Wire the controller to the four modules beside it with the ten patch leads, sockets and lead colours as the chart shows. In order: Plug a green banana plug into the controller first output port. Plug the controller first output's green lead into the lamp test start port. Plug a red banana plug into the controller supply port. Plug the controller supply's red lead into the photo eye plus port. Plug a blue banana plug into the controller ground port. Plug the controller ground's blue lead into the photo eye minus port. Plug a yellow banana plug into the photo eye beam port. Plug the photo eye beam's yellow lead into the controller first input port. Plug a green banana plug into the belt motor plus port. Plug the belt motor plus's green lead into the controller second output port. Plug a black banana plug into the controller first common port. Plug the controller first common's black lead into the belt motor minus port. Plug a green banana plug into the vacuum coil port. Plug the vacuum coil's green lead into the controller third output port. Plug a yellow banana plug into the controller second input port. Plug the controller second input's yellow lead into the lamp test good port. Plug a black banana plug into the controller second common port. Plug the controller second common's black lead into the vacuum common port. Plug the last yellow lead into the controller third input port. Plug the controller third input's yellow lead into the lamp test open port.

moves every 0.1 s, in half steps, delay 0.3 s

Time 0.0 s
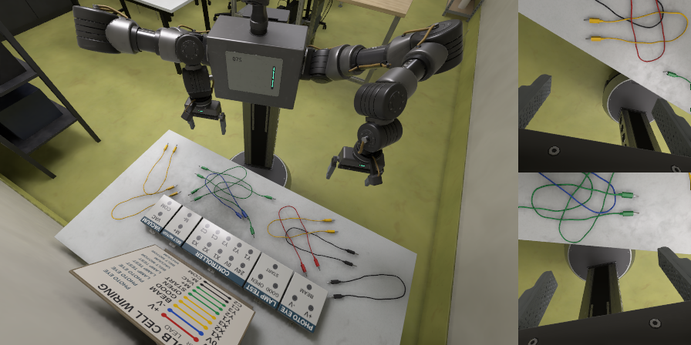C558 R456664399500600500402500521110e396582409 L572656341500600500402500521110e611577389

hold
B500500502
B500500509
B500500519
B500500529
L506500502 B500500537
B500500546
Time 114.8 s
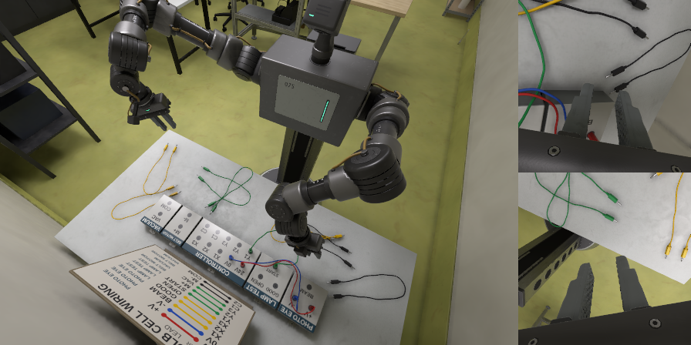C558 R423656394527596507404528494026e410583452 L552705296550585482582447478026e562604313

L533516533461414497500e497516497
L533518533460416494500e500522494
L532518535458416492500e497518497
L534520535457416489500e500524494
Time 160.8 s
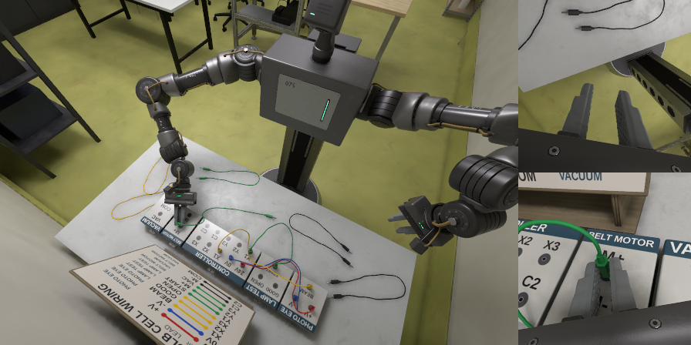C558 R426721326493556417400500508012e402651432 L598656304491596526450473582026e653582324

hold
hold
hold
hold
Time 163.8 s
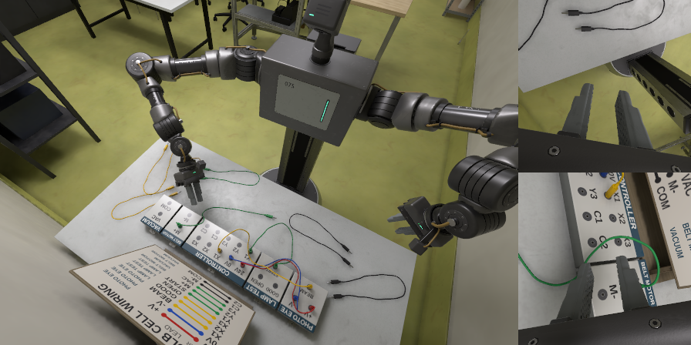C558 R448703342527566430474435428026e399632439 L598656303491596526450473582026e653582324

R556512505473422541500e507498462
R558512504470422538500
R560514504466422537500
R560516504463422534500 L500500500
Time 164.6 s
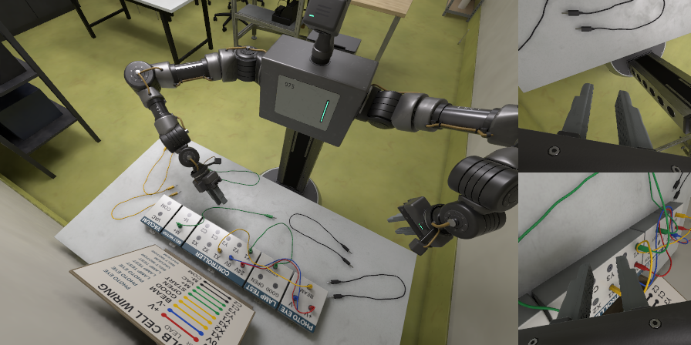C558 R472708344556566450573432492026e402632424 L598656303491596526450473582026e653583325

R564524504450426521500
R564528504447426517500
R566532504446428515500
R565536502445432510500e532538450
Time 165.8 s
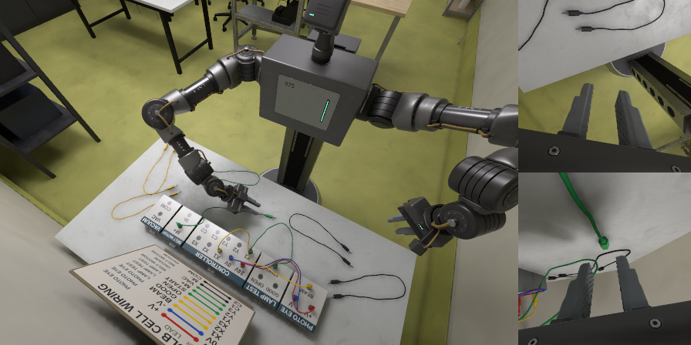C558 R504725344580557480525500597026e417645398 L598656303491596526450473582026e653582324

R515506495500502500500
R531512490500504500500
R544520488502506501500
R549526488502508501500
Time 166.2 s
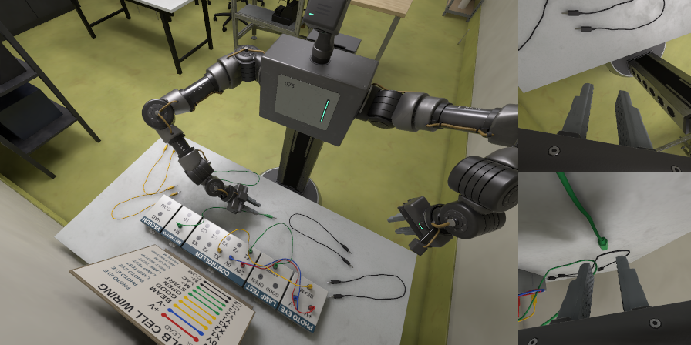C558 R505726344579557479525500597026e417646397 L598656303491596526450473582026e653582324

R542530489499508502500
R532530492
R519522494
R511518498
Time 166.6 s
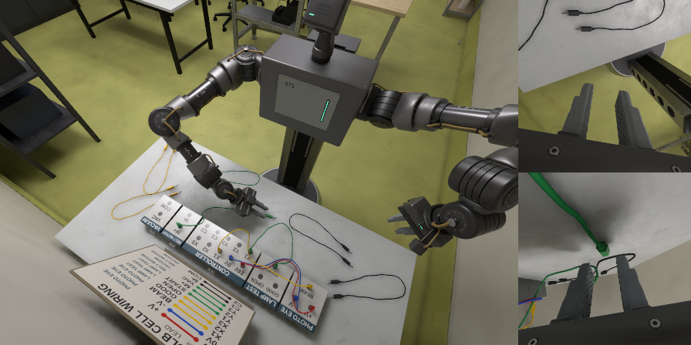C558 R514731342578558476529500596026e422652393 L598656303491596526450473582026e653582324

hold
hold
R500500500
R500500500500500500474
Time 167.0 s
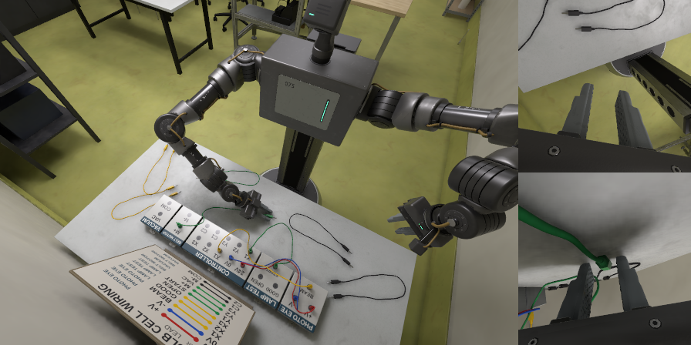C558 R517735341578558475530500595026e425656391 L598656303491596526450473582026e653582324

hold
hold
hold
hold
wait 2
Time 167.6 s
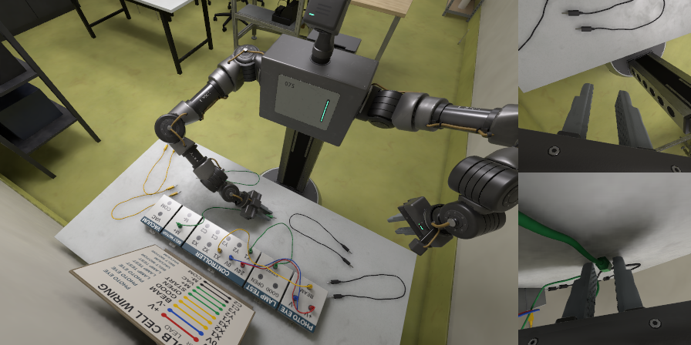C558 R517735341578558475530500595013e425655391 L598656303491596526450473582026e653582324

hold
R499466502
R494428504
R488394509
R483378513e466410518
R478370515e466398524
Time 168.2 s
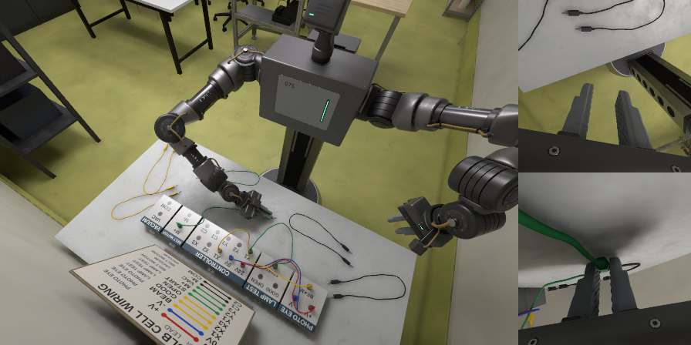C558 R517730341578558475530500595013e423651392 L598656303491596526450473582026e653582324

R474366519
R470366524
R467368527
R465368528e474406561
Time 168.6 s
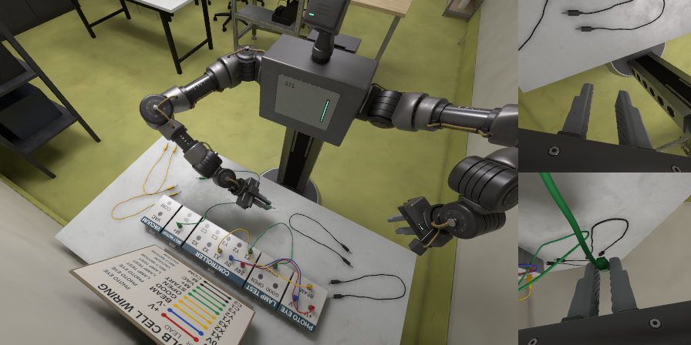C558 R513705344577558475531501595013e415631398 L598656303491596526450473582026e653582324

R463370527e479408567
R460370530e479418577
R455372533e480430586
R448376539e482440593
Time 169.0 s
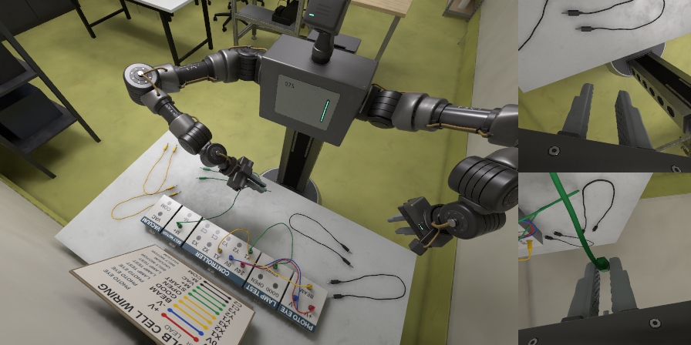C558 R506678349577558475531501595013e409612410 L598656303491596526450473582026e653582324

R440388543500498500500e482452598
R440432545493496508500
R447480536482494521500
R470524513470488538500
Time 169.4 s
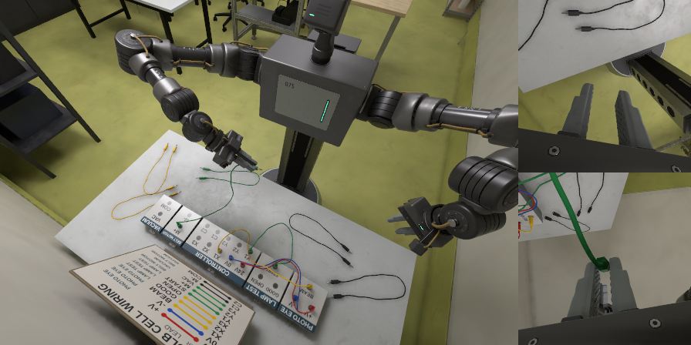C558 R496653356578558475530501595013e406600429 L598656303491596526450473582026e653582324

R494548487461482550500
R508560465459478557500e535452438
R510562453460476560500
R509564444464474561500
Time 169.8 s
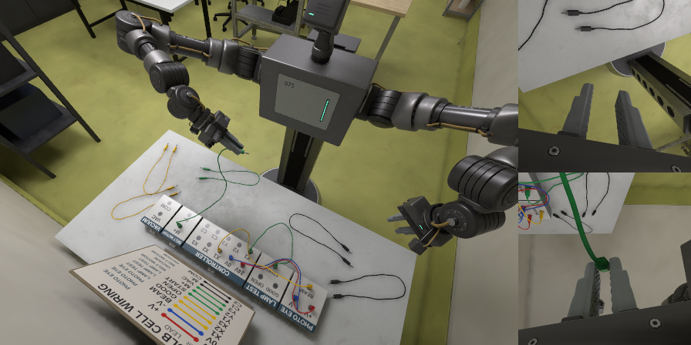C558 R488650362568567469522521595013e406595435 L598656304491596526450473582026e653582324

R507566439469472563500
R504566429474472563500
R502566422478472562500e596476379
R500570417482472562500e606486380
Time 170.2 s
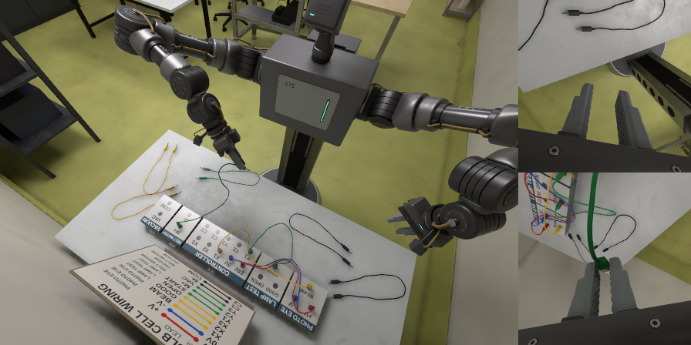C558 R490664352542581459490549587013e417586416 L598656303491596526450473582026e653582324

R498568416487472561500
R496570416491472562500
R493572417493472561500
R491574418497472563500
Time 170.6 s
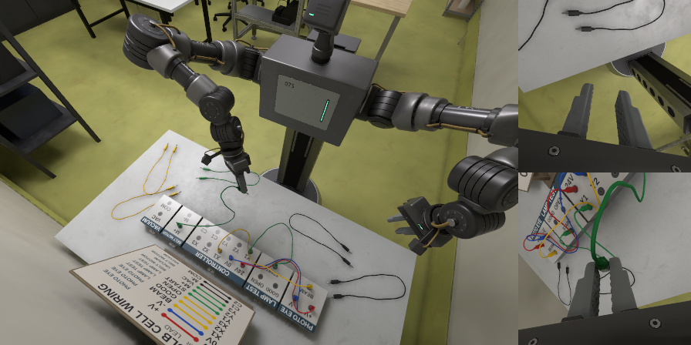C558 R490678336514587453451547573013e437584391 L598656303491596526450473582026e653582324

R490576420501472562500
R489584430503478552500
R488592443503484539500e567594443
R489590464503492522500e529594461
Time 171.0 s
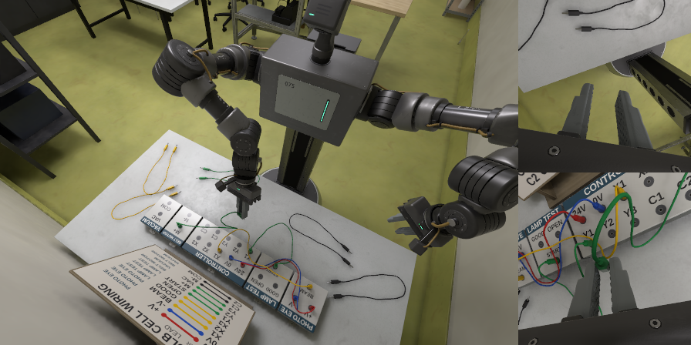C558 R488692319486586451422521559013e461591372 L598656303491596526450473582026e653582324

R491580482e511576476
R496550494
R498520499
hold
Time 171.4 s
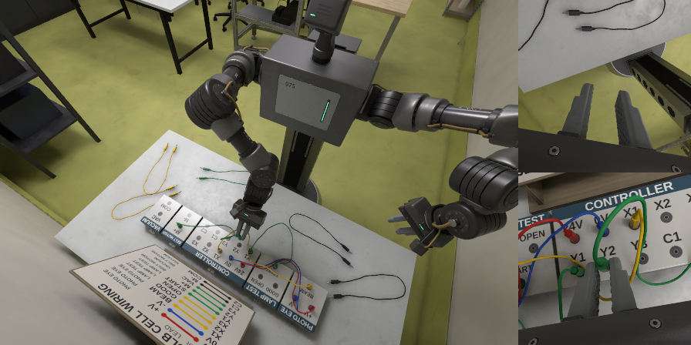C558 R486710309471582451414499550013e471609363 L598656303491596526450473582026e653582324

hold
hold
hold
hold
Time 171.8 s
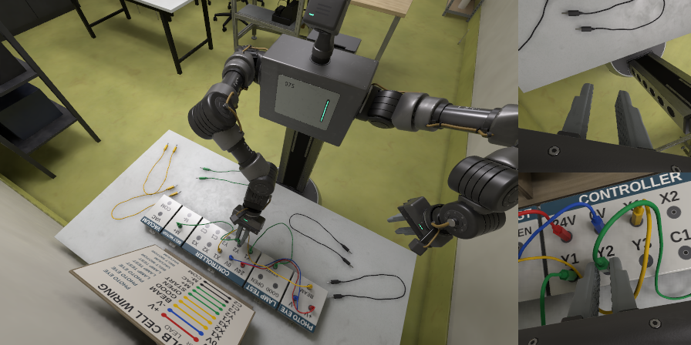C558 R486714308471582451414499551013e471611363 L598656303491596526450473582026e653582324

R499506502e489512500
R497510501e485522499
R498514499e485524499
R499512497e492518499
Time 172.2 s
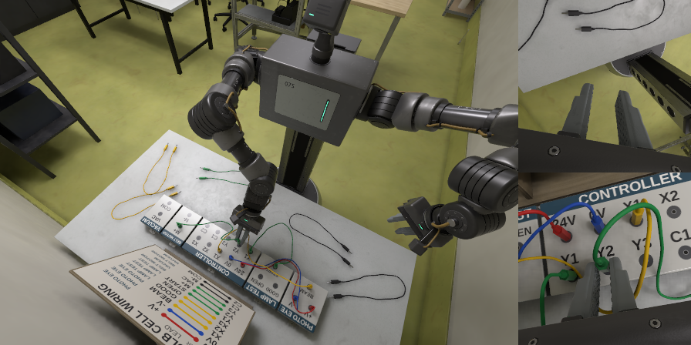C558 R486714308471582451414500551013e470612363 L598656303491596526450473582026e653582324

R500512500
R499512502
R501510503
R499512502
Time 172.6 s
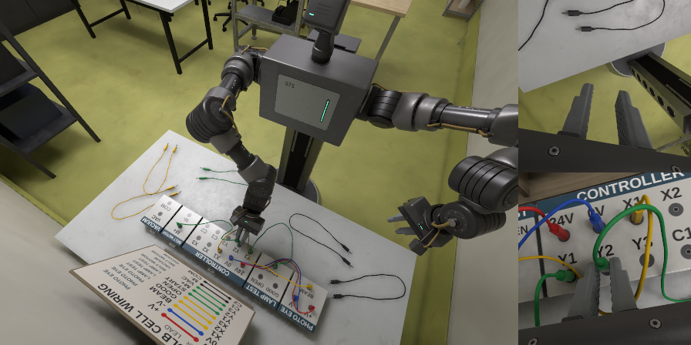C558 R485717308471582451414500551013e468616362 L598656303491596526450473582026e653582324

R499512502
R499516502
R500518500
R500516500
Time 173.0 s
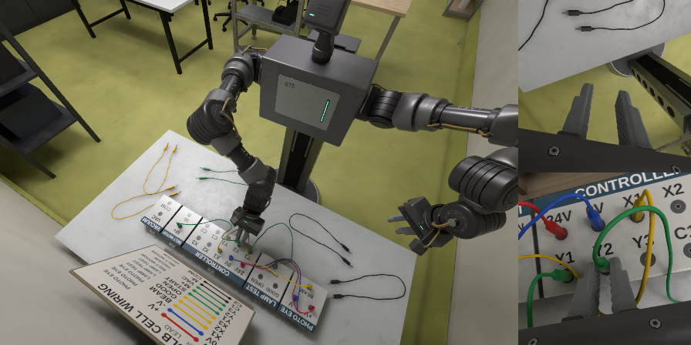C558 R485719308470582450414500551013e468617362 L598656303491596526450473582026e653582324

R499518502
R499522502
R499524502
R499524502
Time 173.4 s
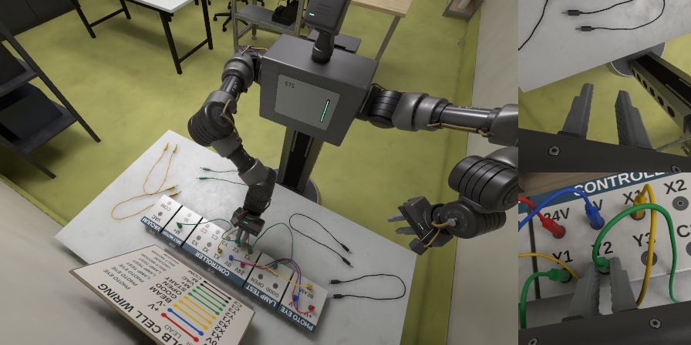C558 R485720308470581450414500551013e469619362 L598656304491596526450473582026e653582324

R498502499501500498500
R500502500503500499500
hold
hold
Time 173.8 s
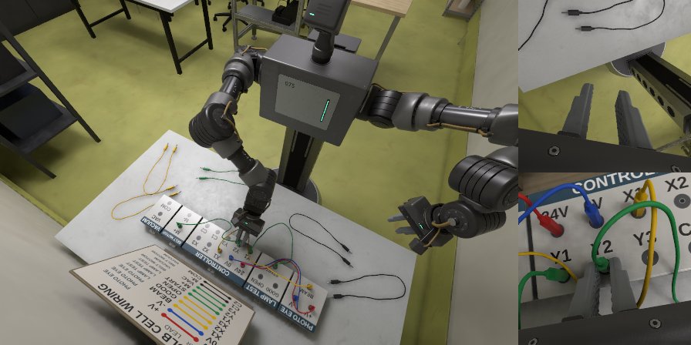C558 R485722308470581449414500551013e469620362 L598656304491596526450473582026e653582324

hold
hold
R499500502503500499500
R499498502
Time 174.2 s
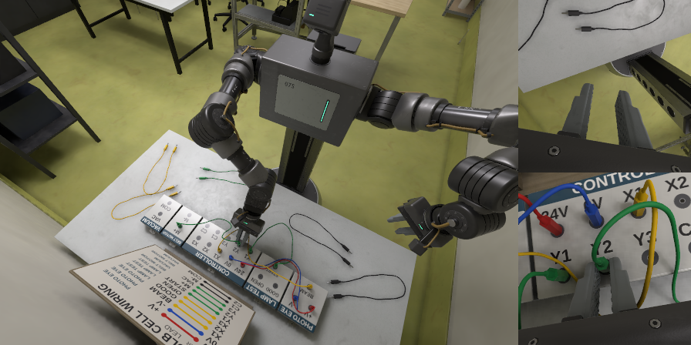C558 R485722308470581450414500551013e469620362 L598656303491596526450473582026e653582324

R499496502501500498500
hold
hold
R499496502500500500513
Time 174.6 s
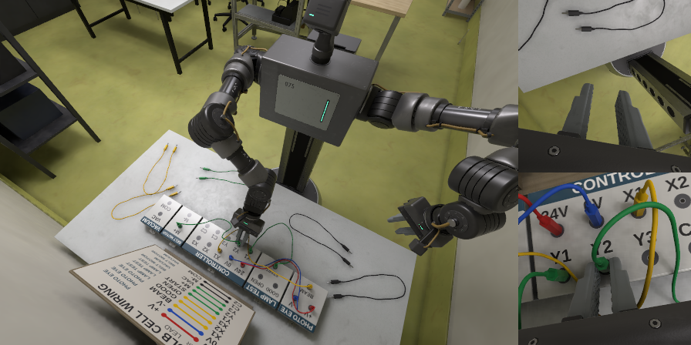C558 R485722308470582451414500551013e468619362 L598656303491596526450473582026e653582324

hold
hold
hold
R501494503 L497502501
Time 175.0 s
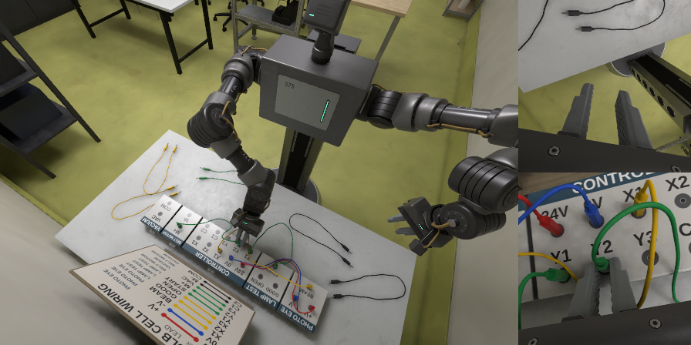C558 R485722308471582450414500551013e468619362 L598656303491596526450473582026e653582324

R508472513 L492516499496508499500
R514444526 L484530498491516497500
R511416536499506496500 L481542500486522497500
R503402539498514489500 L482550502484524497500
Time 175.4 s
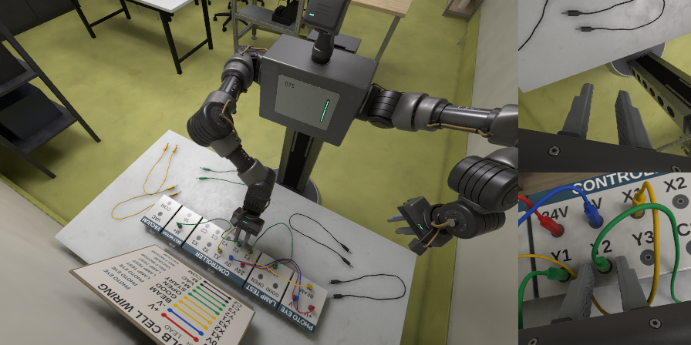C558 R486719309471582450414500551026e468617362 L597657303492596526452474584026e652583324

R489410538495534471500 L485558501485528495500
R475428534495552454500 L484566498484532492500
R463446527497564444500 L482568496482536491500e462506476
R455456525497568442500 L484566498482538490500
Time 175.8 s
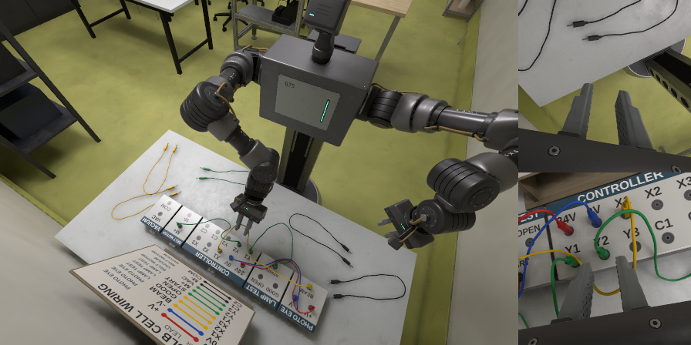C558 R487701317473583451420509560026e463602367 L594667303498599517467484593026e648585320

R453464526498570444500 L487560500483538488500
R452466528502572448500 L489558500481538487500
R448468526505572449500 L489556500482540485500e442524467
R447470524509572450500 L487552500484542484500e435528467
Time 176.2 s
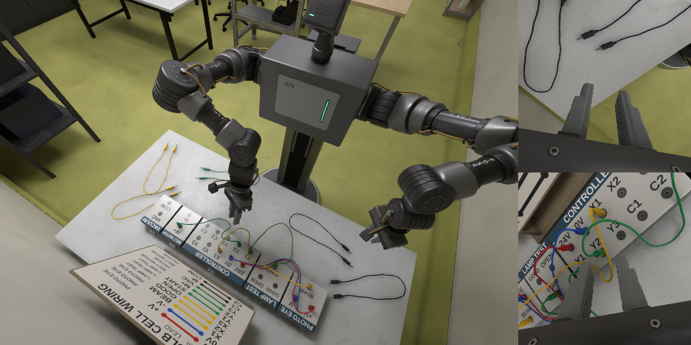C558 R479691322487590458465535587026e443598379 L591681303509600504491497600026e639587315

R443472524511572451500 L487550500486542480500e427526468
R440472526514572454500 L488546498486540480500e418522473
R437472529515574457500 L487546500488540479500e406524478
R434470530519574458500 L487546500489540477500e398522481
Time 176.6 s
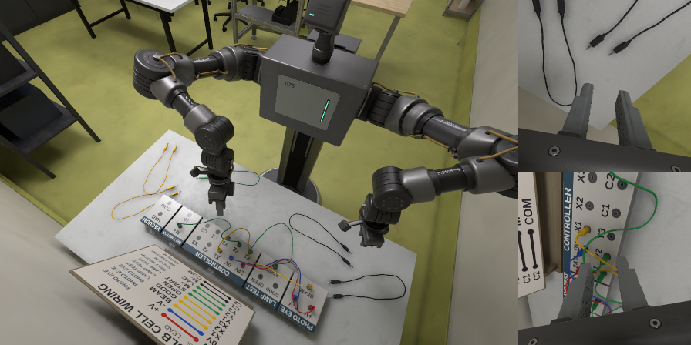C558 R468685328501594467525532591026e427599392 L589692302519597488521508597026e626591308

R434470530522572461500 L487550500490538475500e386526485
R431470529524572462500 L487552500490538473500
R427470532527572465500 L488554498492534474500
R422468534528570468500 L492556497493532476500
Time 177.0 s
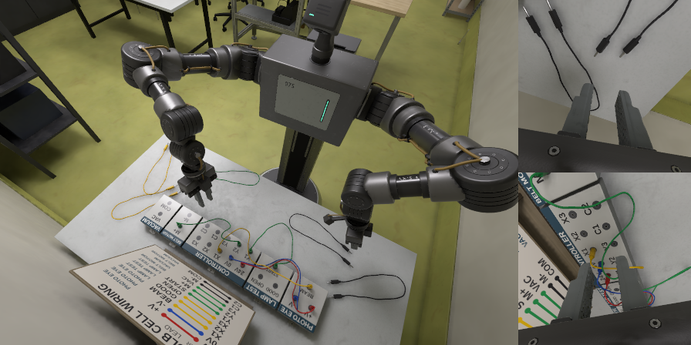C558 R455679334514596475575506566026e416601404 L586702302529592474549509587026e605596304

R420462535530568470500e485490537 L496558494495526479500
R415460538531564473500e496472530 L501556492495520483500
R407456541531560477500e507454524 L505550491497512490500
R402456544530552481500e514450514 L507542492498506495500
